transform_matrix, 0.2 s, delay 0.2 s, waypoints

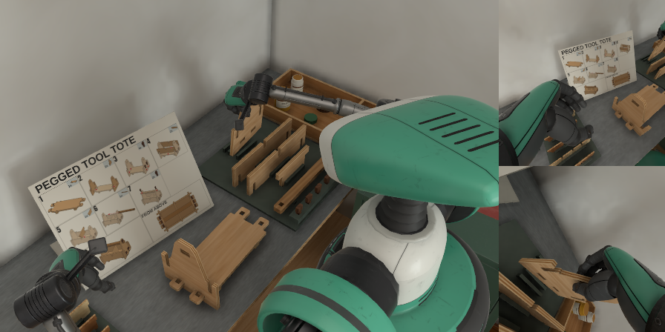R 608 -400 197, 4 -50 -86, 100 7 0, 5, tips 16 38 125, 21 58 123, 4 58 126, -13 59 122, -28 71 109. L 439 269 317, -14 -48 -87, -97 26 1, 34, tips 15 -23 124, 21 -71 125, 4 -71 125, -12 -72 122, -27 -74 109. Base. Camera -97 543 1131, 42 -58 -70, -81 -59 0
right matrix: -0.063 0.997 0.039 0.608 0.862 0.074 -0.502 -0.400 -0.504 0.002 -0.864 0.197; gripper: 0.005; thumb: 0.016 0.038 0.125; index: 0.021 0.058 0.123; middle: 0.004 0.058 0.126; ring: -0.013 0.059 0.122; little: -0.028 0.071 0.109
left matrix: -0.219 -0.966 -0.136 0.439 -0.840 0.257 -0.478 0.269 0.497 0.009 -0.868 0.317; gripper: 0.034; thumb: 0.015 -0.023 0.124; index: 0.021 -0.071 0.125; middle: 0.004 -0.071 0.125; ring: -0.012 -0.072 0.122; little: -0.027 -0.074 0.109
base: 0.000 0.000 0.000

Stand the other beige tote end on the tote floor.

right matrix: -0.319 0.930 0.182 0.585 0.793 0.367 -0.486 -0.382 -0.519 -0.010 -0.855 0.245; gripper: 0.000; thumb: 0.018 0.070 0.110; index: 0.020 0.043 0.116; middle: 0.004 0.047 0.121; ring: -0.013 0.058 0.122; little: -0.028 0.072 0.109
left matrix: -0.216 -0.967 -0.138 0.438 -0.838 0.256 -0.482 0.270 0.502 0.012 -0.865 0.317; gripper: 0.033; thumb: 0.015 -0.022 0.125; little: -0.027 -0.073 0.109
